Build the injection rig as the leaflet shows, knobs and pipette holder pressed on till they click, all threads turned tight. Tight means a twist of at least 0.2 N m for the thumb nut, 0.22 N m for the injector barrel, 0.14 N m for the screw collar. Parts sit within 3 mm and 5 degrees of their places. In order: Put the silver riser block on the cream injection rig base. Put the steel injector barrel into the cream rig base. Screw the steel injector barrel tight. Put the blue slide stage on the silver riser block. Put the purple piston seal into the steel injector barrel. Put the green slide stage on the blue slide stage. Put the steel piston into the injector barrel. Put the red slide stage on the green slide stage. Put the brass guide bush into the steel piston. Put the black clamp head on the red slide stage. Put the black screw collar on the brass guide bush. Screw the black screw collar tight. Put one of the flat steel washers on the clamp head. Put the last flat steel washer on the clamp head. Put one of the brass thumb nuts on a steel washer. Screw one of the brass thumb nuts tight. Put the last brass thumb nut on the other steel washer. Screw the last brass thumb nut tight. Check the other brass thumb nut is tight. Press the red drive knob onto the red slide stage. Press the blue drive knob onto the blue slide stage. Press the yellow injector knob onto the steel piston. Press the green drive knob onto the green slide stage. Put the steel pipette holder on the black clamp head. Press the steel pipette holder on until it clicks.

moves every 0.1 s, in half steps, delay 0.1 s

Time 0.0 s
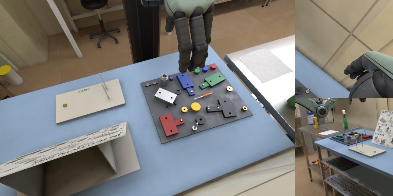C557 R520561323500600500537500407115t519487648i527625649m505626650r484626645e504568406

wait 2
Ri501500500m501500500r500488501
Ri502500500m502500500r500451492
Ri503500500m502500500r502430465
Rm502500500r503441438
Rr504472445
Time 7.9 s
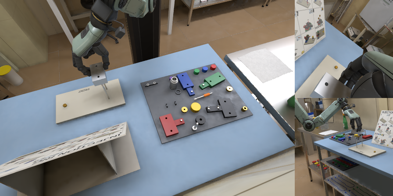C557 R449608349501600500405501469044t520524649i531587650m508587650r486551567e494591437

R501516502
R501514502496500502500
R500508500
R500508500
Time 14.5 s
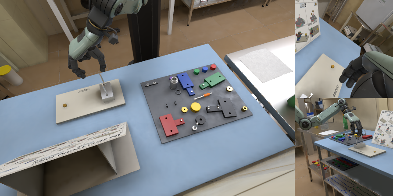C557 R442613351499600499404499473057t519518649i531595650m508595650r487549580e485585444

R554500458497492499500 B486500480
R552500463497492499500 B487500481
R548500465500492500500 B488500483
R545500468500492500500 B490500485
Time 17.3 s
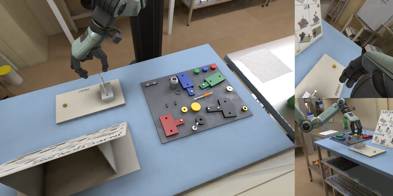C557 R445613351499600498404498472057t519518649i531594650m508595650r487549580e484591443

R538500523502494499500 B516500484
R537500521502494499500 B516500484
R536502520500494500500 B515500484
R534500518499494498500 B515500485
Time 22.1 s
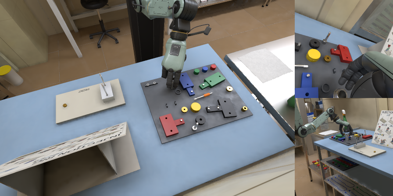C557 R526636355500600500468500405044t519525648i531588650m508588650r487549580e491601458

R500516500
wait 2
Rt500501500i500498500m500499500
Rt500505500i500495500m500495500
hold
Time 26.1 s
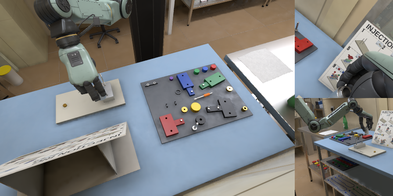C557 R448611327500600499543499410024t520533649i531576650m508577650r486551567e461587423

R400498509500472500500
R399504512500472500500
R400512514501472502500
R411520511501472502500
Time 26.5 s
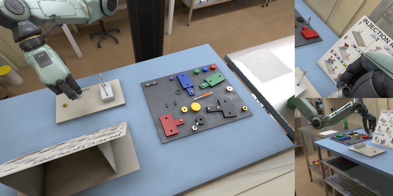C557 R425612329500600500562500422024t520533649i531576650m508577650r486551567e446578417

R423528508498474501500
R435536505498478501500
R451542503501480502500
R465544499501482502500
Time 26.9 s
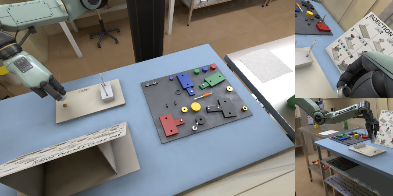C557 R408620331501600500576499435024t520533649i531576650m508577650r486551567e435567412

R478544498499486503500
R491540499499488503500
R498522501
hold
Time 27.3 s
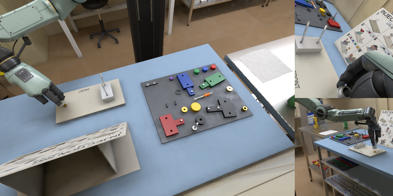C557 R404630331500600500583500444024t520533649i531576650m508577650r486551567e431561408

hold
R501498502500500500500
hold
hold
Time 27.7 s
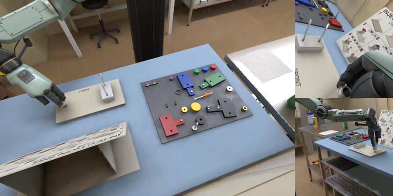C557 R404630331500600500583500444024t520533649i531576650m508577650r486551567e431561409

R503508501
R504518505
R503518503
R501510502
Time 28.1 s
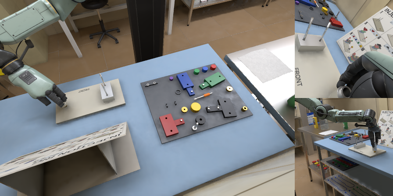C557 R405633331500600500583500444024t520533649i531576650m508577650r486551567e431562409

R500506500
R500506500
R500502500
hold
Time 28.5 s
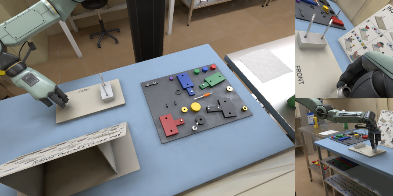C557 R404634331500600500583500444024t520533649i531576650m508577650r486551567e431561408

hold
R500500500500518500500t501518495m500492497
R502500499500536500500i499492497
R503498501500542500500
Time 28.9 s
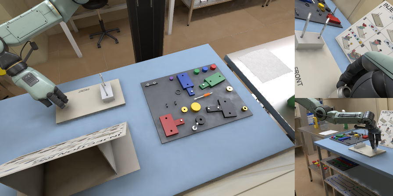C557 R404634331500600500574500433024t519533649i531575650m508577650r486551567e434567412

R502500499500544500500
R502500499500550500500
R502500499500562500500
R502500499500568500500
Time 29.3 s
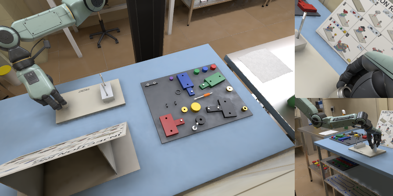C557 R405635331500600500542500409024t518533648i531575649m508577650r486551567e443579422

R502500499498568501500
R502500499498566501500t504518495m499491497
R502500499500566500500
R502500499501564502500
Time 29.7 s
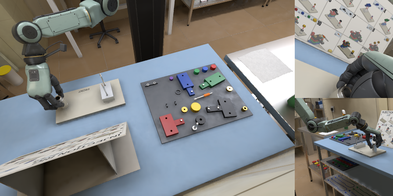C557 R405635331501600500491500400024t519533648i531575649m508577650r486551567e453588430

R501500497501562502500
R501500497500560500500
R501500497500560500500
R501500497501562502500
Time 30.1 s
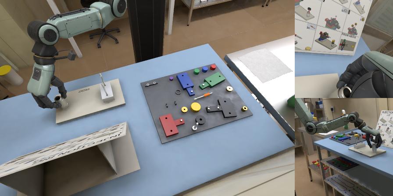C557 R404635331501600499447500415024t519533648i531575649m508577650r486551567e461591432

R501500497501560502500
R501500497503560501500
R501500497503564501500
R501500497503566501500
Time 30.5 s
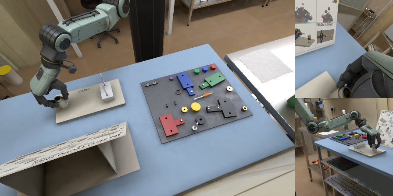C557 R404635331500600499414500450024t519533648i531575649m508577650r486551567e464590427

R501500497503566501500
R501500497502568499500
R501500497502570499500
R501500497503570501500
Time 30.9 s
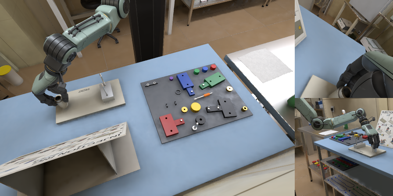C557 R404635331501600499400501500024t519533648i531575649m508577650r486551567e464584416

R501500497503568501500
R499500498502564499500
R499500498502554499500
R499500498502540499500t505518495i498492498
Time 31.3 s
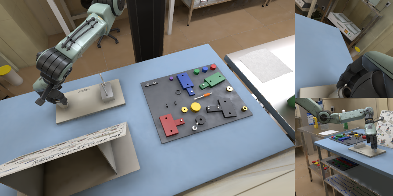C557 R404635331500600499411500546024t519533648i531575649m508577650r486551567e461572402

R499500498502532499500
R499500498502530499500
R499500498502530499500
R499500498501532497500
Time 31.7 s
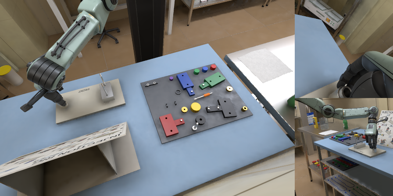C557 R404635331499600500425500566024t520534648i530576650m508577650r486551567e458562394

R499500498499526498500
R499500498500512500500
hold
hold
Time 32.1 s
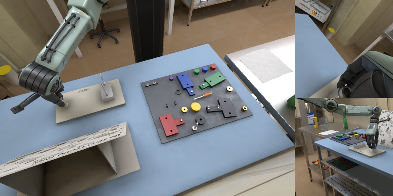C557 R404635331499600500433500574024t520534648i530576650m508577650r486551567e456555389

R499500498501498497500t503514496i499493498m500493497
R499500498501496497500t501505499i500497499m500497499
R499500498500496500500t500499500i500501500m500501500
R499500498500496500500
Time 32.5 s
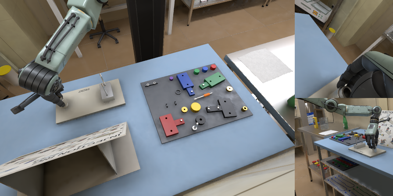C557 R404635331500600500432500573026t520532649i531577650m508578650r486551567e456556390

R500502500500494500500i500501500m500501500
R502502499500490500500t500499500i500501500m500501500
R502502499500478500500t500497500i500503500m500502500
R500500500500466500500t500495500i500506500m500505500r500499503
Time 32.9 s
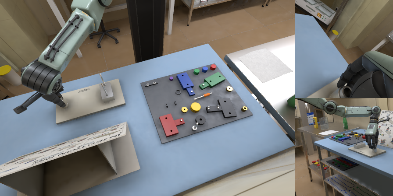C557 R404635330500600500425500566029t520531648i531579650m508580650r486551567e458561393

R503500501500460500500t500497500r500498507
R503500501500460500500t500499500r500497508
R501502502500462500500m501500500r500498508
R501502502500454500500r500499505
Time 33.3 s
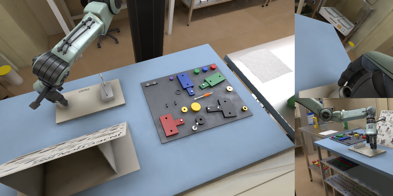C557 R405635331500600500409500541037t520528648i531584650m508584650r487548576e462573403

R501502502500440500500r500500503
R501500502498434501500r500500502
R501500502498432501500
R499500503498432501500
